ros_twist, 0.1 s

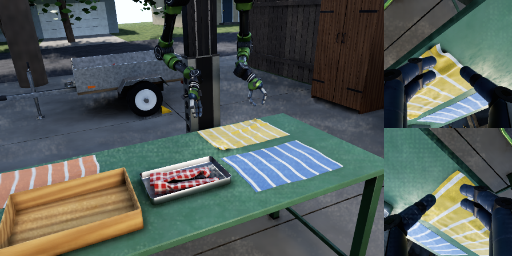R 344 -245 102, 37 -7 -92, -65 69 -31, 34, tips 0 -26 146, 12 25 147, -12 25 146. L 346 175 103, 38 -1 -92, 60 76 24, 33, tips 0 26 146, 12 -25 147, -12 -25 147. Base. Camera 1780 -841 673, -86 34 -39, 38 92 -5

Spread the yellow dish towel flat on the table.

right_twist: {linear: {x: -0.003, y: -0.001, z: 0.001}, angular: {x: 0.00, y: 0.00, z: 0.00}}
right_gripper: {position: 0.034}
right_thumb: {thumb_x: 0.000, thumb_y: 0.000, thumb_z: 0.000}
right_index: {index_x: 0.000, index_y: 0.000, index_z: 0.000}
right_middle: {middle_x: 0.000, middle_y: 0.000, middle_z: 0.000}
left_twist: {linear: {x: -0.003, y: -0.001, z: 0.001}, angular: {x: 0.00, y: 0.00, z: 0.00}}
left_gripper: {position: 0.034}
left_thumb: {thumb_x: 0.000, thumb_y: 0.000, thumb_z: 0.000}
left_index: {index_x: 0.000, index_y: 0.000, index_z: 0.000}
left_middle: {middle_x: 0.000, middle_y: 0.000, middle_z: 0.000}
cmd_vel: {linear: {x: 0.015, y: 0.018}, angular: {z: -0.26}}
